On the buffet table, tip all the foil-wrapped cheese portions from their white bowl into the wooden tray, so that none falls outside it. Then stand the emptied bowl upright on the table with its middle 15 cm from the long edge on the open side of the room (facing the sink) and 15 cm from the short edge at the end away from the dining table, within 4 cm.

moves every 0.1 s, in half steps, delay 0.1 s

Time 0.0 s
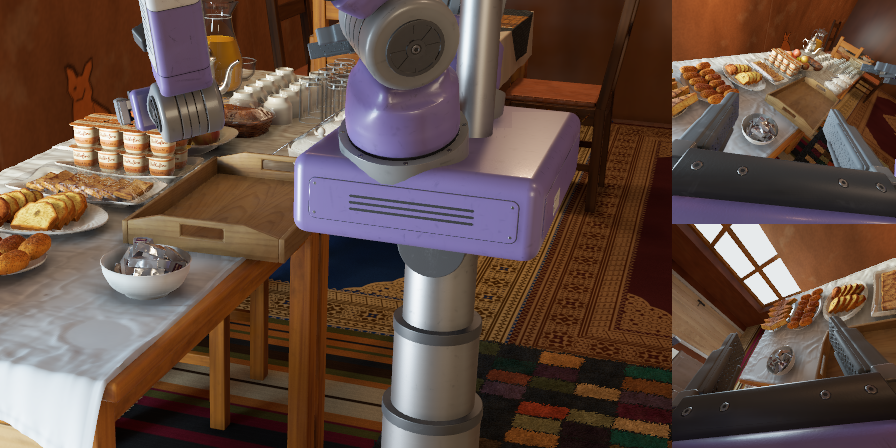C519 R490587745404516477485541590094e549512722 L443583613472519594593483531094e462501534

hold
R490506498500500497500
R473516493499498494500
R453530487497496490500
R439542482496496485494
R427548476497496481500
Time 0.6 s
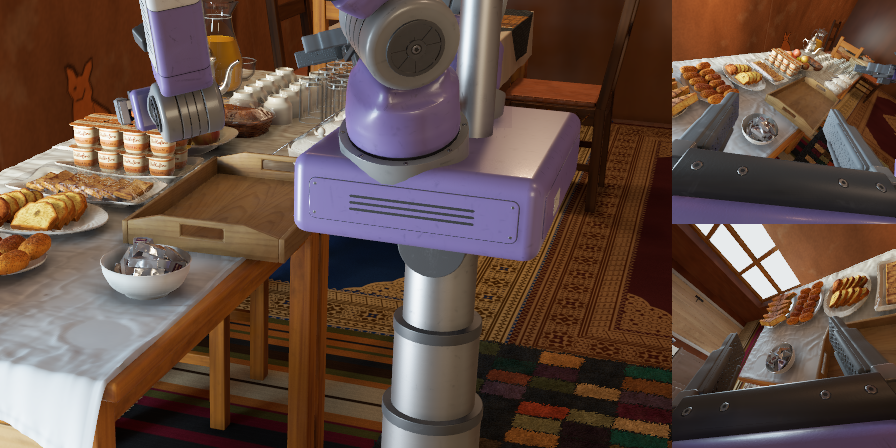C519 R483592743406521474486543589088e546513723 L443583613472519594593483531094e462501534

R421554469498494479494
R419554463499494477500
R419554458499496477491
R423554453500496476500
R428554450503494475490
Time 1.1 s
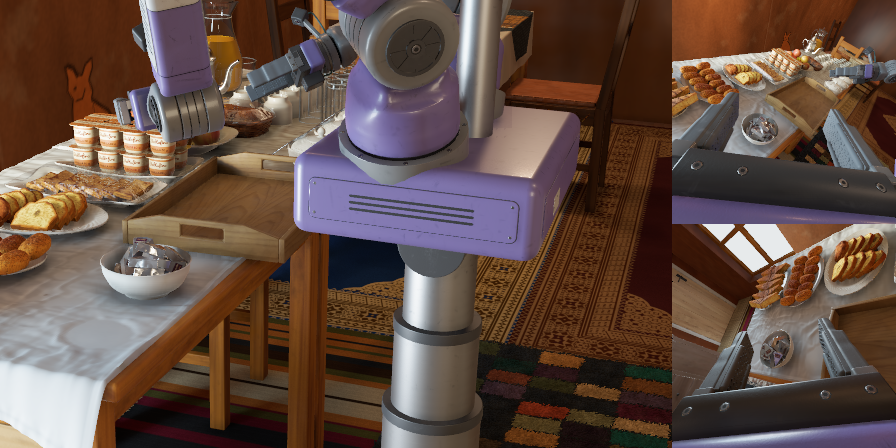C519 R461607733413539469491548587073e532517723 L443583613472519594593483531094e462501534

R431552445503494475500
R434550441504496476488
R437550436506496475500
R442550430507494473488
R445546425509494472500
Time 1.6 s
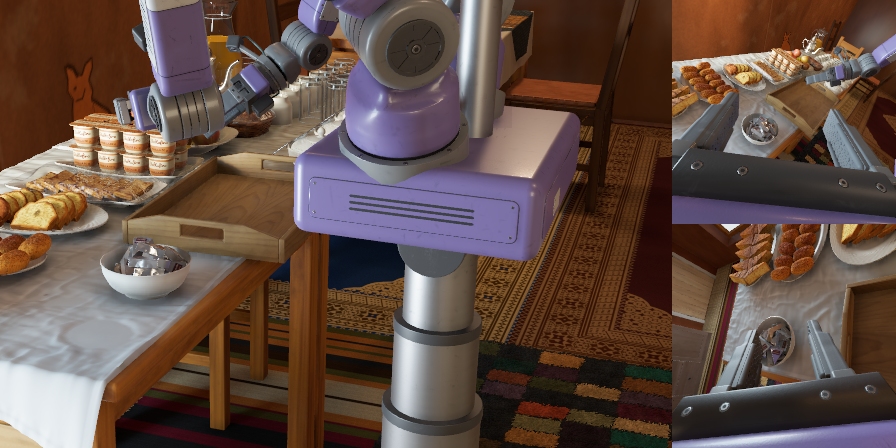C519 R442621717427560467497546589045e516519720 L443583613472519594593483531094e462501534

R449546423512496472488
R456544420514496473500
R462542418517494473493
R468538417519494472500
R474534416523494474500
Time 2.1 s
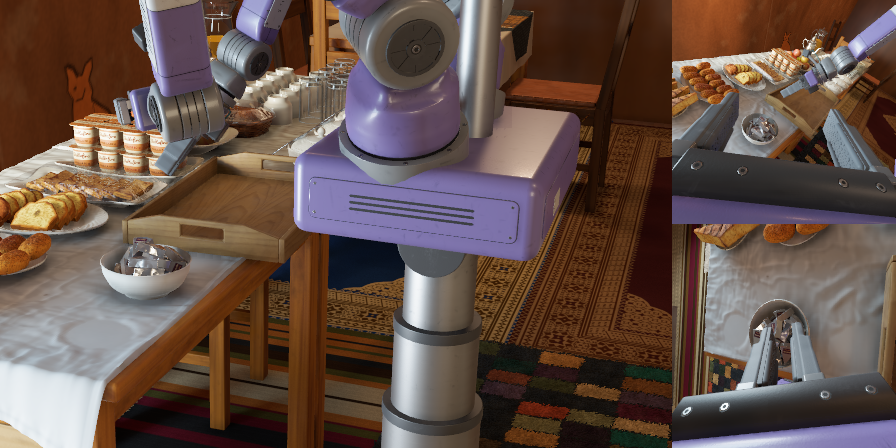C519 R429634695447580472503534594019e497520709 L443583613472519594593483531094e462501534

R484534415524494476500e456514465
R492530421526494477500e467524477
R496526429529496479500e458520459
R501524432533496481500e449514437
R505526433533494484500
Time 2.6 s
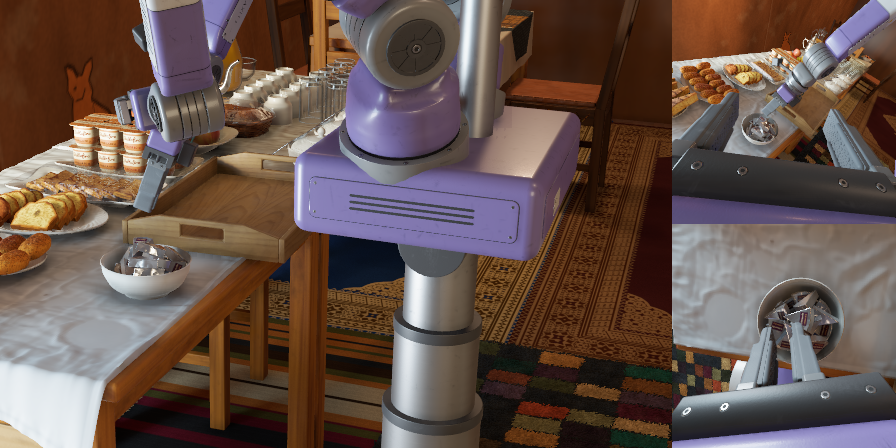C519 R426642673468594492503509600019e484524697 L443583613472519594593483531094e462501534

R509528438534494487500
R512532448531496490500
R512534455530496492500
R511536466523496494500
R508534479517498497500
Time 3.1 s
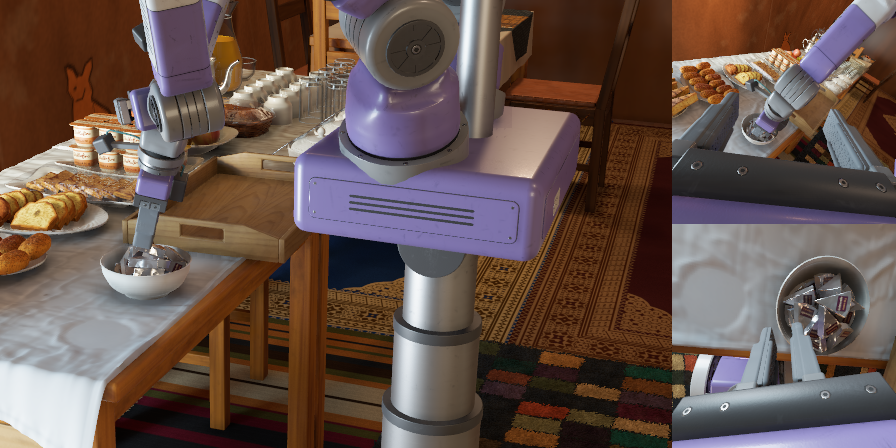C519 R429651657478596519497480598019e470530676 L443583613472519594594483531094e463501534

R504524491508498499500
hold
hold
hold
R500504500
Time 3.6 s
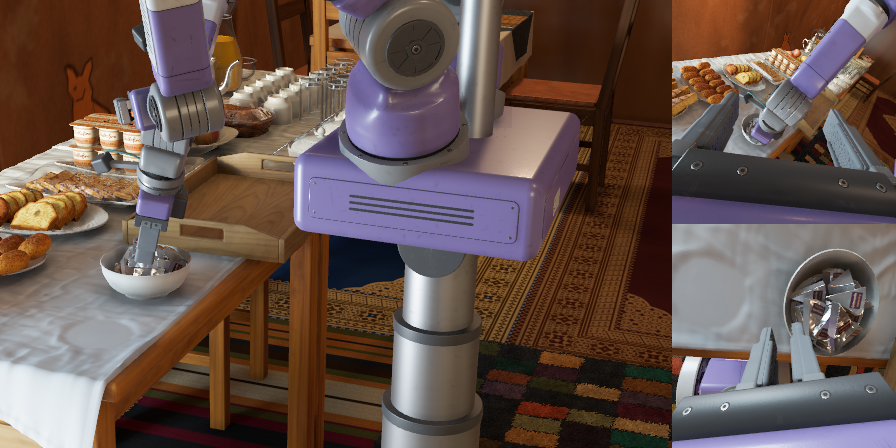C519 R429655656478594525496474597019e467535670 L443583613472519594593483531094e463501534

R496518502
R494530505
R491536509
R491534509
R493530507
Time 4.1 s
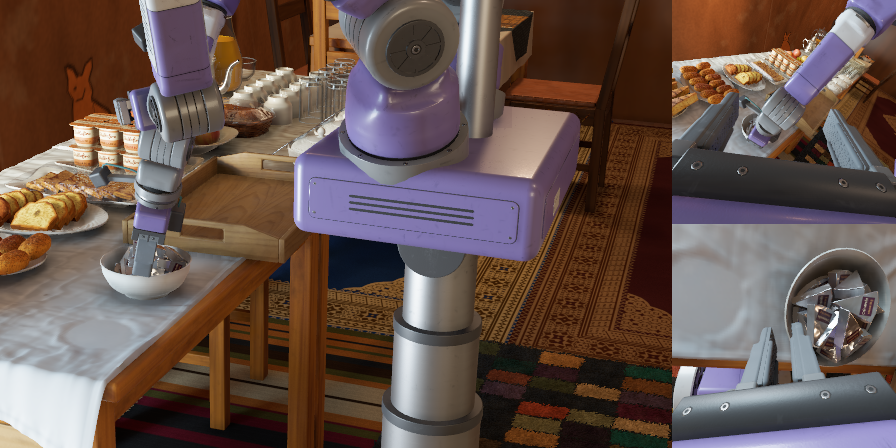C519 R428662657479595524496474597019e466540670 L443583613472519594593483531094e462501534

R494526505502500501500
R495524504504500501500
R495522504504500501500
R495520507504500501500
R497520508
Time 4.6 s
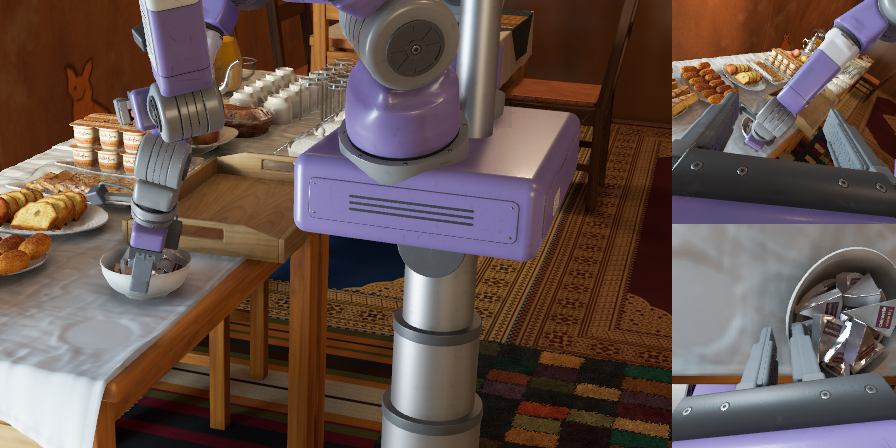C519 R426668658478594527497472596019e465547668 L443583613472519594594483531094e463501534

R495520507503500500500
R495518507504500501500
R498514506
R499510502500500500480
hold
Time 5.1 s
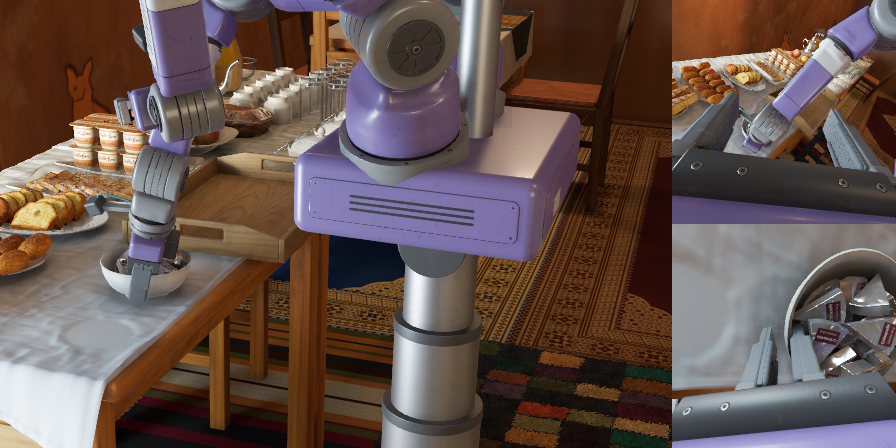C519 R425672660478593530497469595020e465552667 L443583613472519594594483531094e462501534

hold
hold
hold
hold
hold
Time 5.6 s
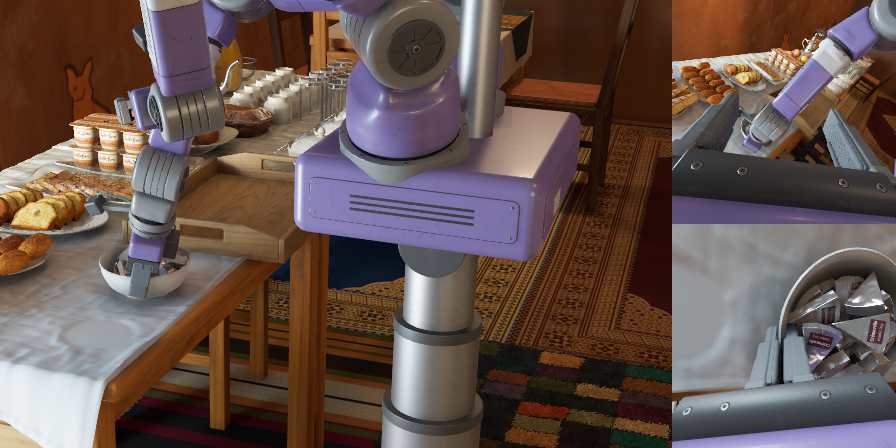C519 R425672661478593531497468595008e465552667 L443583613472519594594483531094e462501534

hold
R502502494
R502494494
R502480494500500500500
R500464497503500500500
R498448499504500501500
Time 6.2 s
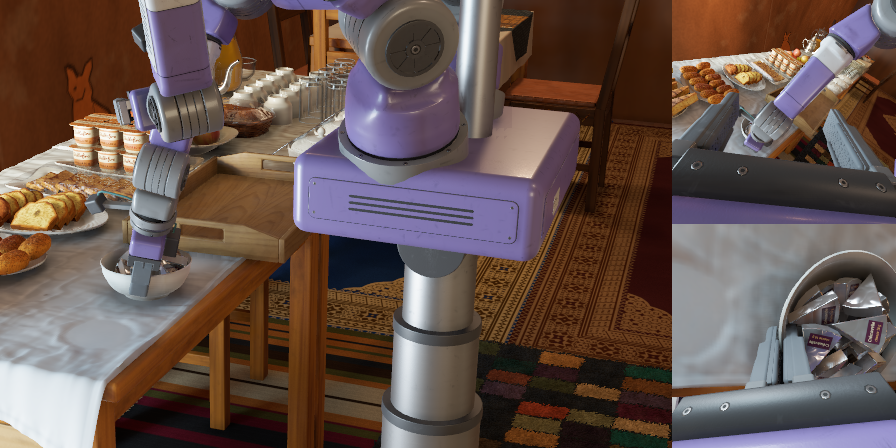C519 R426670660478593530497469595008e465550667 L443583613472519594593483531094e463501534

R499436502
R500432500
R500438500
R500452500
R500466500
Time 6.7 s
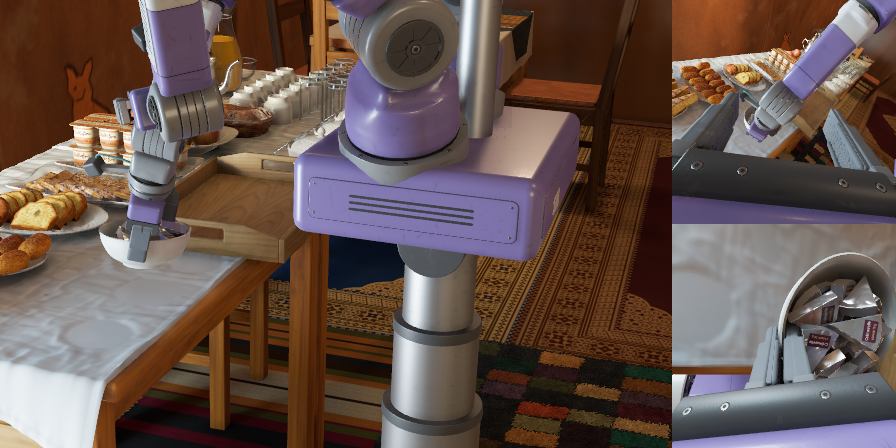C519 R425655660478593530497468595008e467537669 L443583613472519594594483531094e463501534

R500478500
R500488500
hold
R500496500506500499500
hold
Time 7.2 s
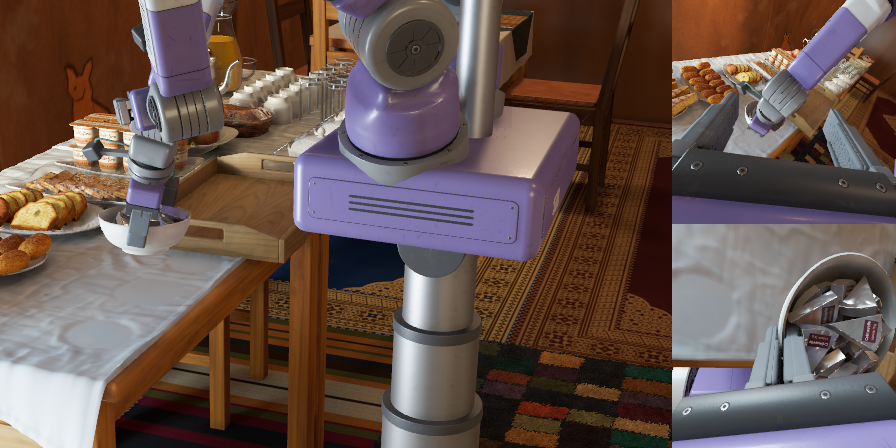C519 R425650660478593530497468595008e468533670 L443583613472519594593483531094e463501534

hold
R503496519
R509494540504502501500
R516492565504506501500
R520492583503508500500
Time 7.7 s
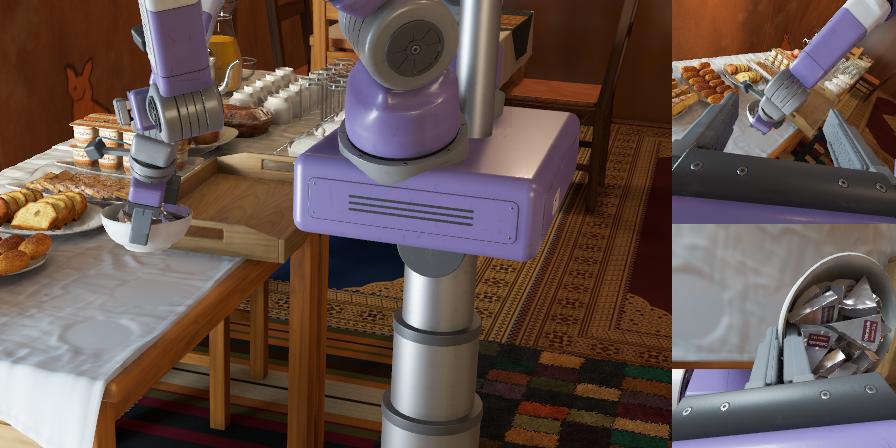C519 R426650664478592532497467594008e468532671 L443583613472519594593483531094e463501534

R523492596503508500500
R523494599503508500500
R522494601504508501500
R524496602504508501500
R524496602504508498500
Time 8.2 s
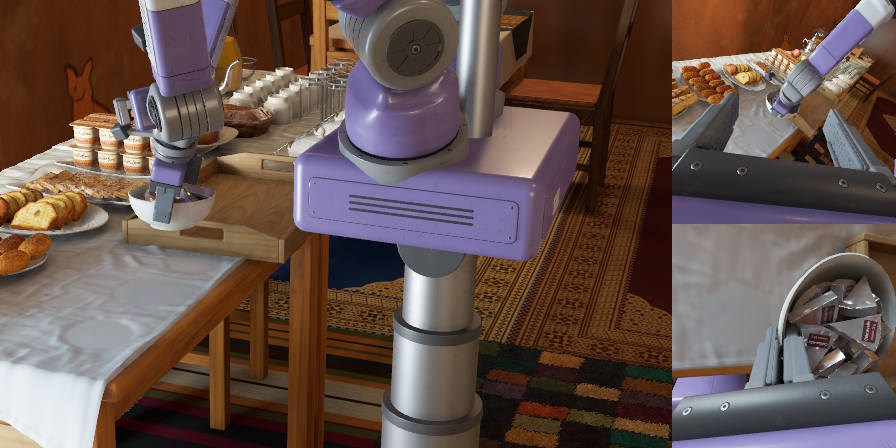C519 R432650690480592533504467594008e474529685 L443583613472519594594483531094e463501534

R523494604504508498500
R523494604504508501500
R524496602504508501500
R523496599504508501500
R522494601503508500500
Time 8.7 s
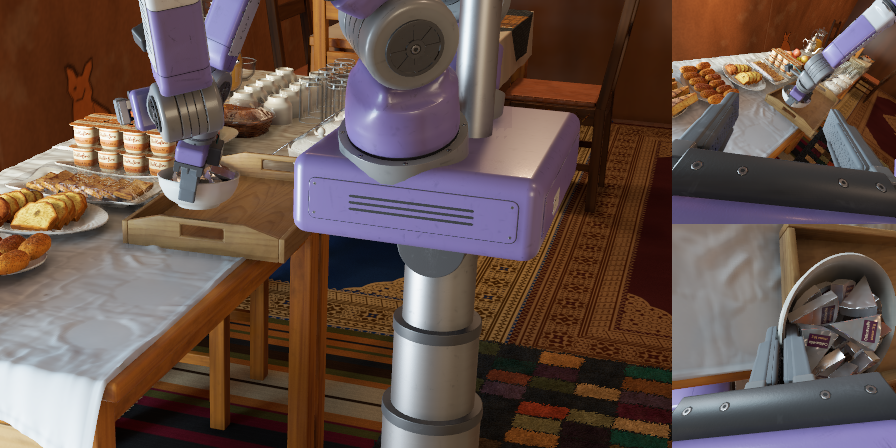C519 R439650718483592535511467594008e482529698 L443583613472519594594483531094e463501534

R522494601500506503500
R521496600500506507500
R517498587496508517500
R510500573490508525500e550516550
R504502554487506530500
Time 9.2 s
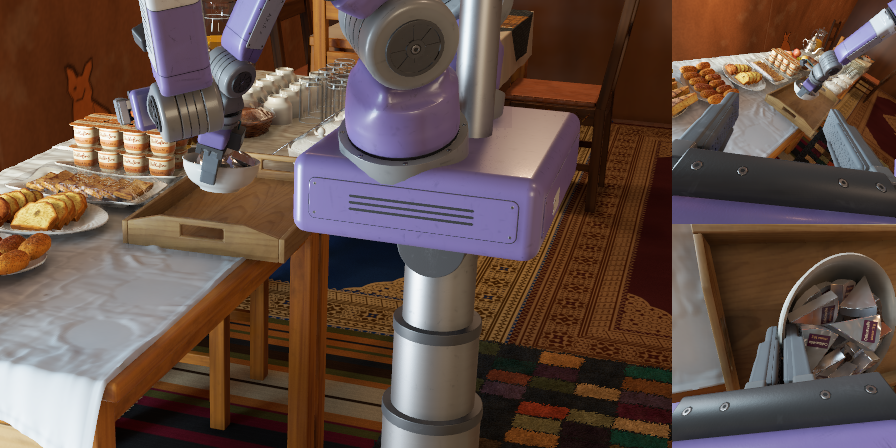C519 R445650745479592532520472594008e492532710 L443583613472519594594483531094e463501534

R499502536485504531500
R497502518485502531500
R496500509485502531500
R494494505485502531500
R493490500485500531500
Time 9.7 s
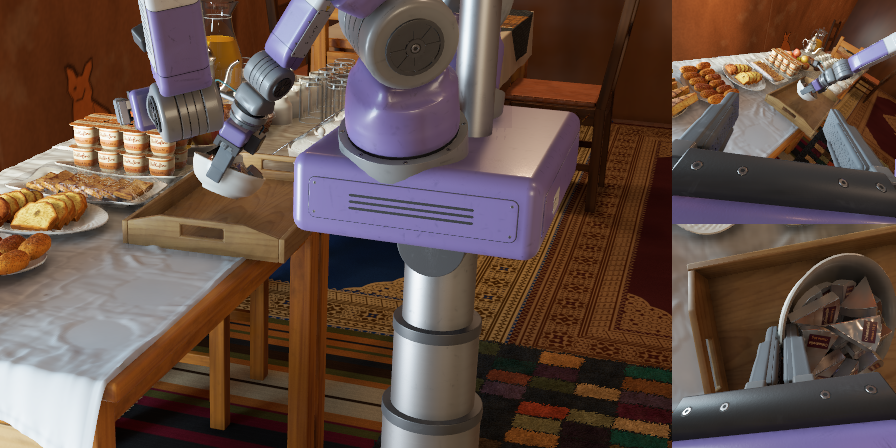C519 R445652754453586519528494596008e514541725 L443583613472519594594483531094e462501534

R494486498487500532500
R498482499486500534500
R500480500486500534500e553538508 Le502500501
R500480500485500531500e538528505
R497476500485500531500e539534503
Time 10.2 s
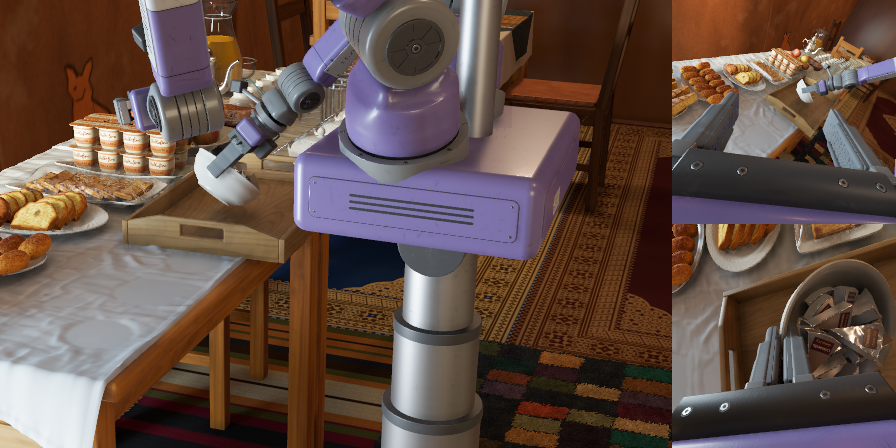C519 R445650754429570507526518595008e533553731 L443583613472519594594483531094e462501534

R500474500485500531500e538536502
R502472501487500532500e533532499
R503474500487500532500e527534497
R500470500485500531500e522536496
R498472499484500533500
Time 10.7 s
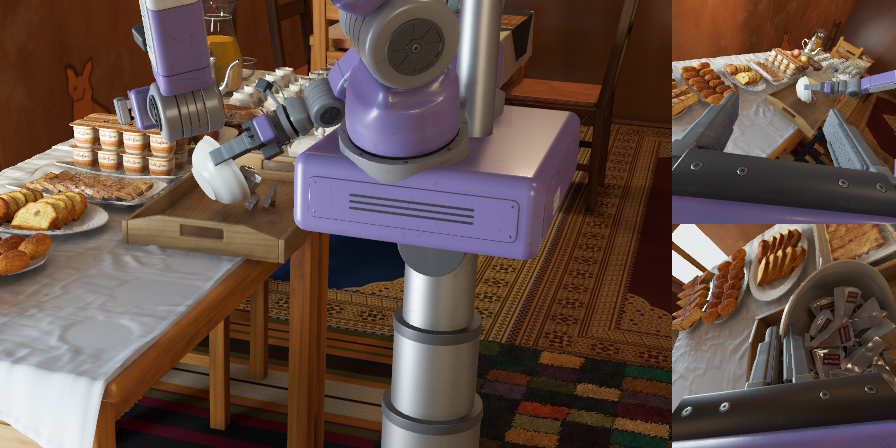C519 R445643754411546498518538591008e542562731 L443583613472519594594483531094e462501534

R498472499484500533500
R498472499485500531500
R500474500485500531500
R500476500484500533500
R502480501484500533500
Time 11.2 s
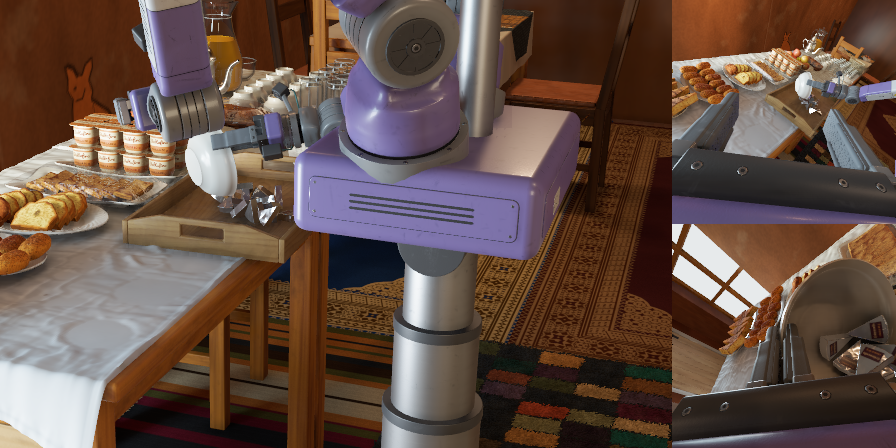C519 R445636754402516493503555583008e545572728 L443583613472519594594483531094e462501534

R504482501485500531500
R506484502484500530500
R508488503486500527500
R506492502491500520500
R504494501494500515500
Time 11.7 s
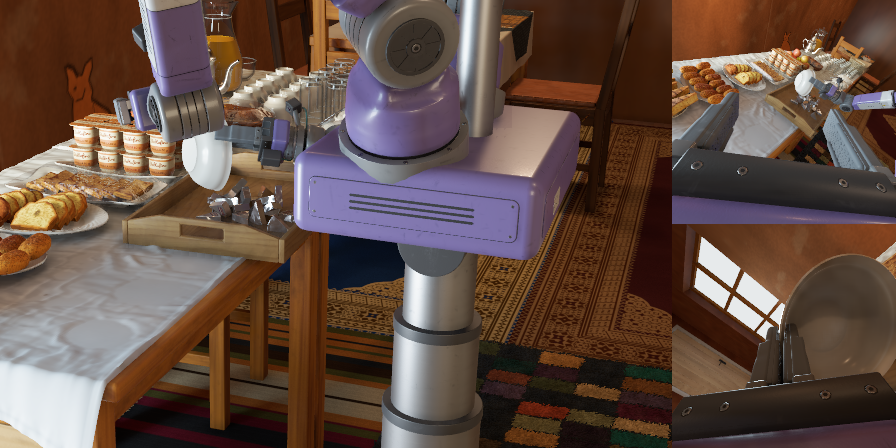C519 R446632755401487492485565574008e541586723 L443583613472519594593483531094e462501534

hold
hold
R500498500499500502500
hold
R500498500499500502500
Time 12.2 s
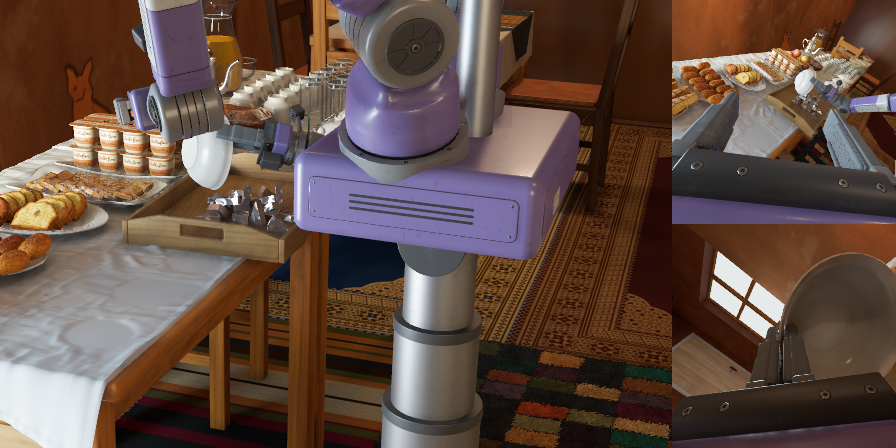C519 R447631755402480493481567572008e539589721 L443583613472519594594483531094e462501534

hold
hold
hold
hold
hold
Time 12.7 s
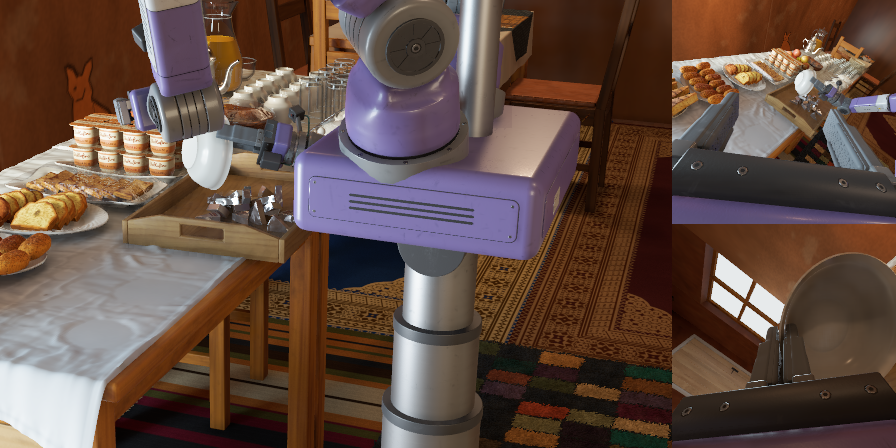C519 R447631755402480493481567571008e539589721 L443583613472519594594483531094e462501534

hold
hold
hold
hold
hold
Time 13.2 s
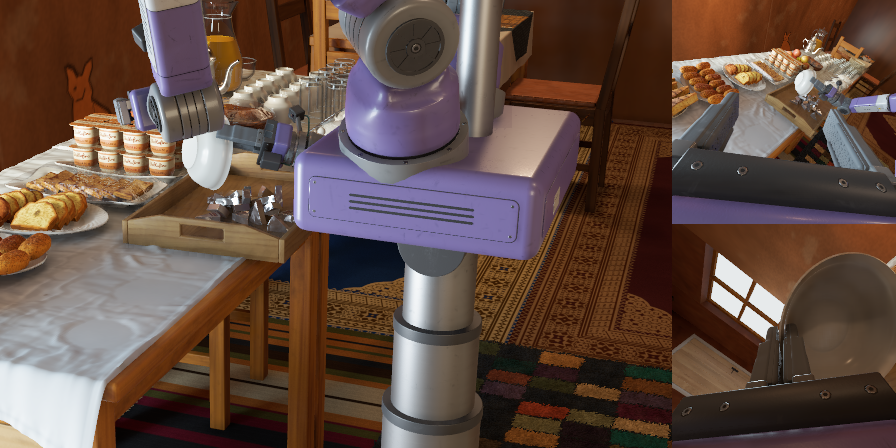C519 R447631755402480493481567572008e539589721 L443583613472519594594483531094e462501534

hold
hold
hold
hold
hold
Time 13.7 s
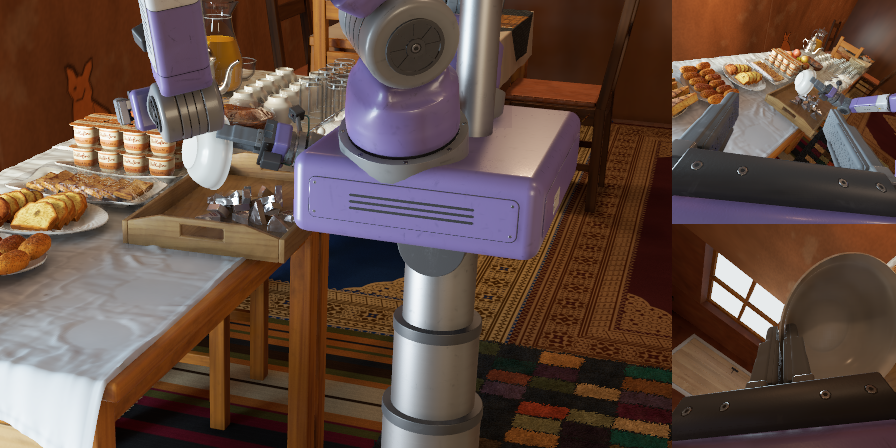C519 R447631755402480493481567572008e539589721 L443583613472519594594483531094e462501534

hold
hold
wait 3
R501498496506498499500
R501496491511494498500
R500494483518488495500
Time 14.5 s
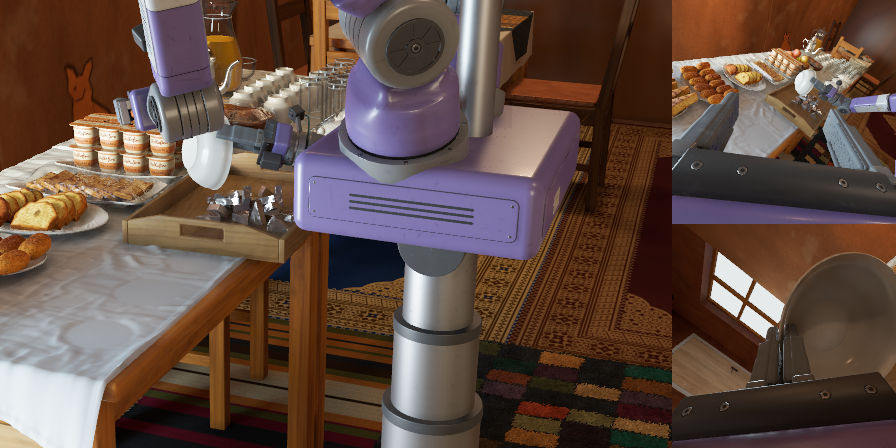C519 R446631755402480492481566572008e540589721 L443583613472519594594483531094e462501534

R496492471525486493500
R493494458529484491500
R493498451531482490500
R491500443531482490500
R488502438531482490500
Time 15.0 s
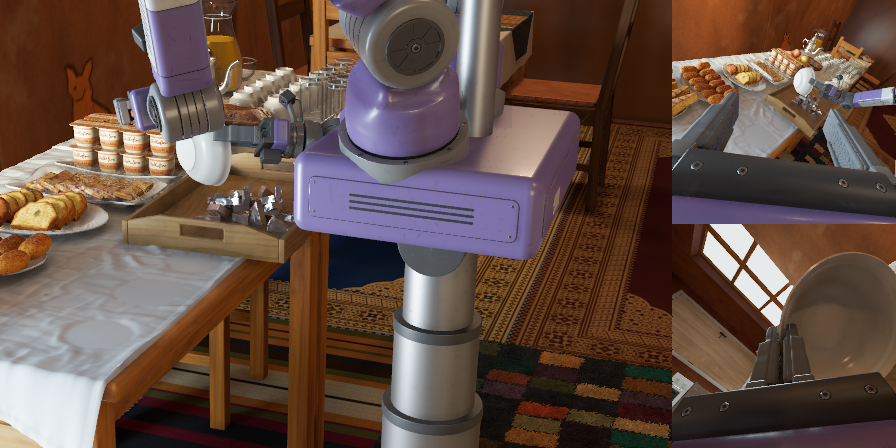C519 R445630746403492476475550583008e541581725 L443583613472519594594483531094e462501534

R487504432530482492500
R487506425530482492500
R485510421531482490500
R482512417531482490500
R482512414530482492500
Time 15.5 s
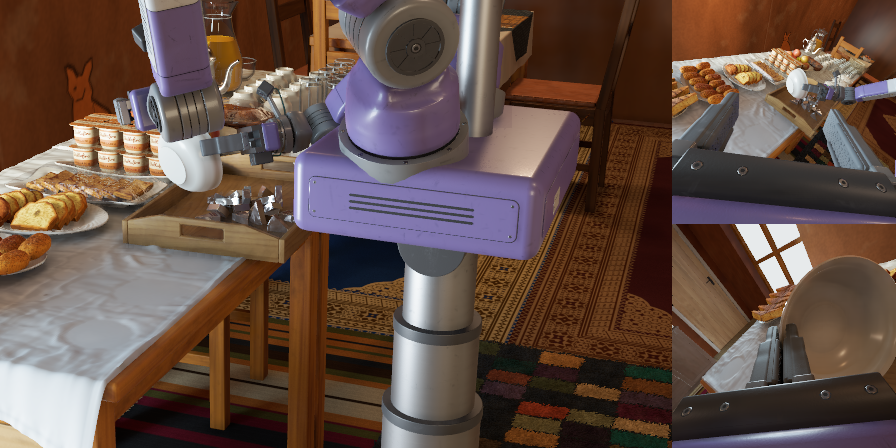C519 R441632726409512460464528589008e541570729 L443583613472519594594483531094e462501534

R481514411531482490500
R480514410531482490500
R479512407530482492500e480488501
R478512406530484492500
R479512405531484490500
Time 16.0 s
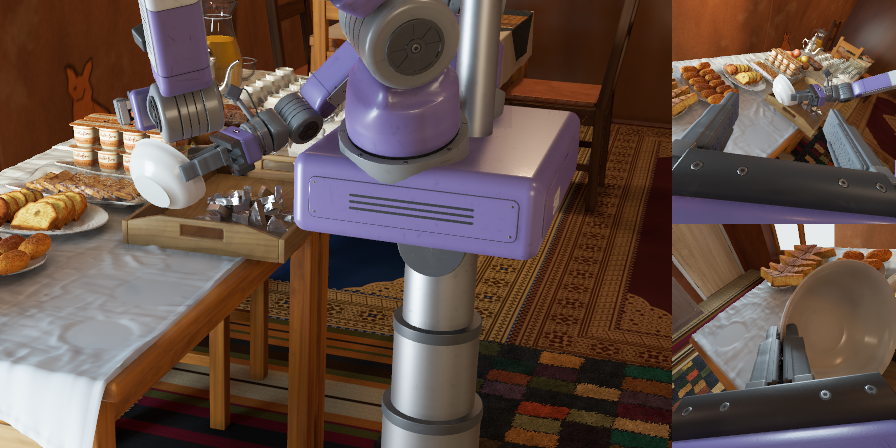C519 R436636702419534452451506587008e536563730 L443583613472519594593483531094e462501534

R479512405530482489500
R479512405529482491500
R476510405530482492500
R478510406530482492500
R478512406531482490500
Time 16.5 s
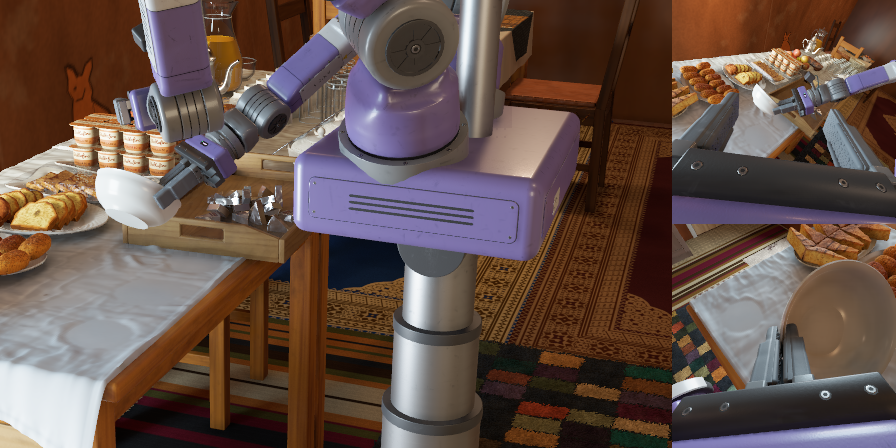C519 R429640675431555453437488577008e524562728 L443583613472519594593483531094e462501534

R477514408531482490500
R477516411530482492500
R479518415530484492500
R480522417531484490500
R480526420531482490500
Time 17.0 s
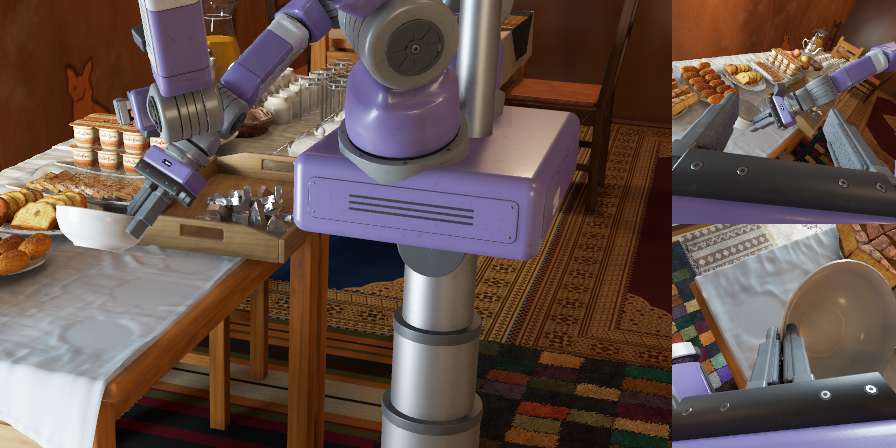C519 R423645650445575462424475559008e499560717 L443583613472519594593483531094e462501534

R480530427530482492500
R481534433530484492500
R484542442531484490500
R486548451529484491500
R488556462522486493500
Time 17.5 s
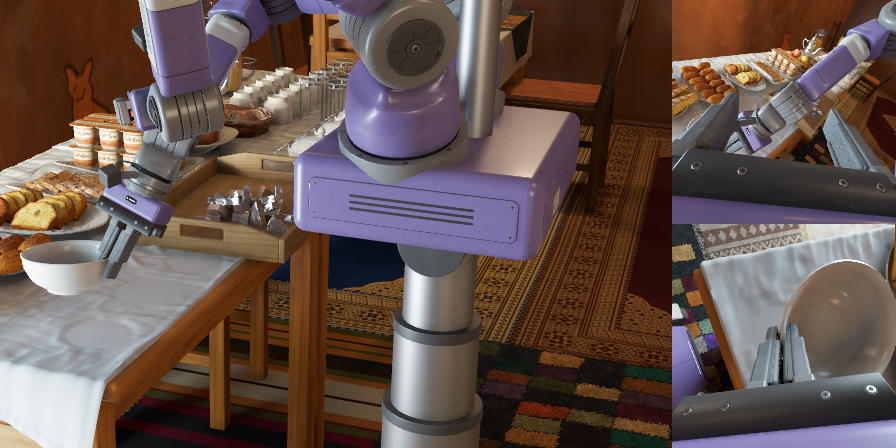C519 R418655630459589478413469538008e474555691 L443583613472519594593483531094e462501534

R493560475514492498500
R498550489507496500500
R500536497
R497524500
R499516502
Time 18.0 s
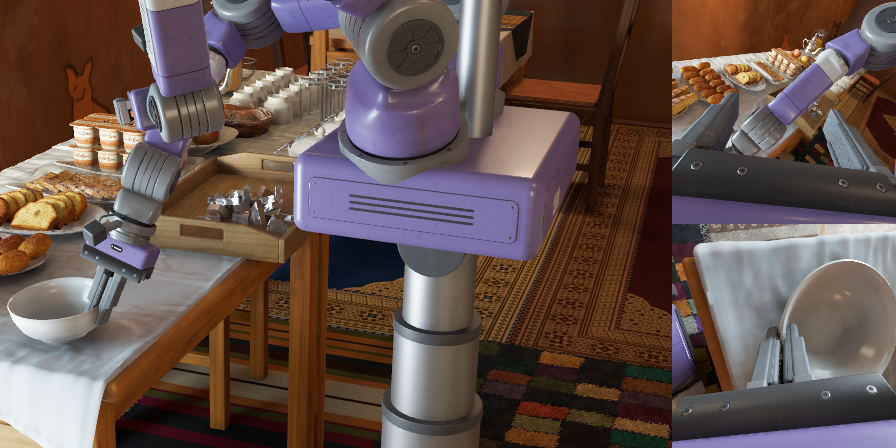C519 R416669624465592486409469527008e468562675 L443583613472519594593483531094e462501534

R502510501
hold
hold
R500500500502500501500
hold
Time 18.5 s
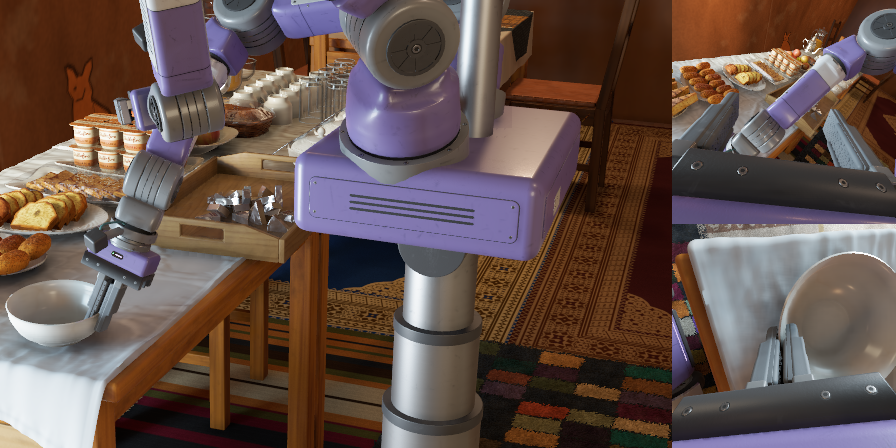C519 R416671625463592486409468527008e469564675 L443583613472519594594483531094e462501534

R500500500500500500500
hold
R500498500
R500498500502500501500
hold
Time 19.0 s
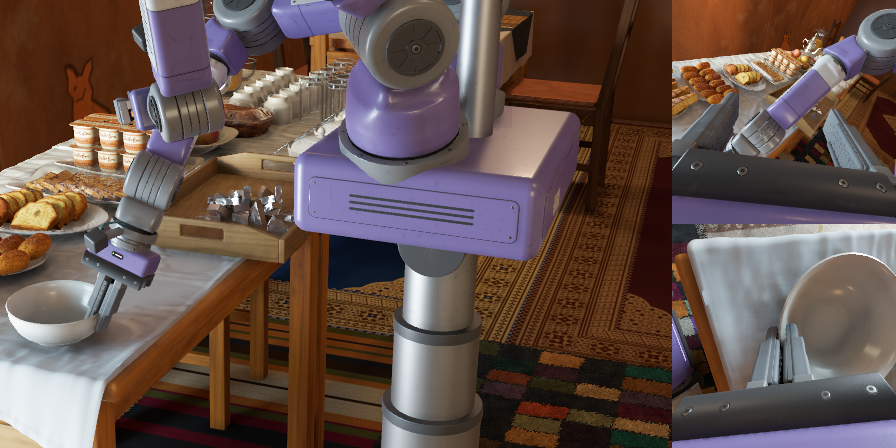C519 R416671625463592486409468527008e469564675 L443583613472519594594483531094e462501534

hold
R500500500500500500518
R500502500
hold
hold
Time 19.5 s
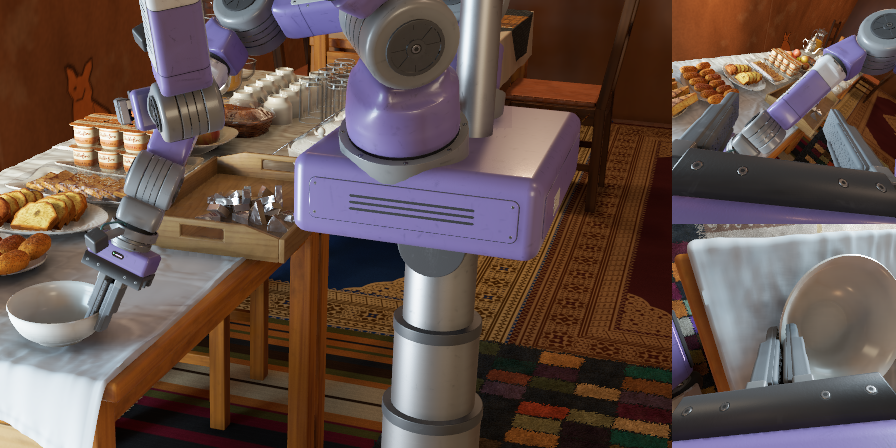C519 R416671624463592486410467527010e469564675 L443583613472519594594483531094e462501534

hold
hold
hold
R504492501498500496500
R512478504498500496505
R522458510
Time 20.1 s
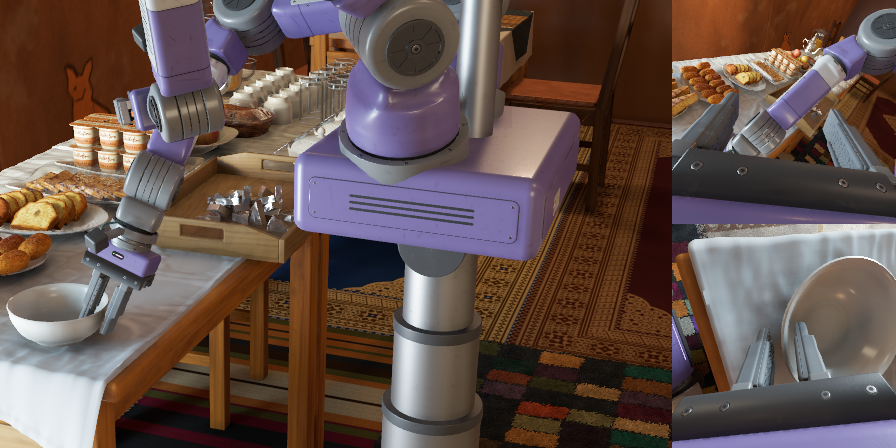C519 R416670624464592486409468527026e469563676 L443583613472519594594483531094e462501534

R533442519500500500534
R545432527
R558434536500500500540
R565446540
R563460542e537464562
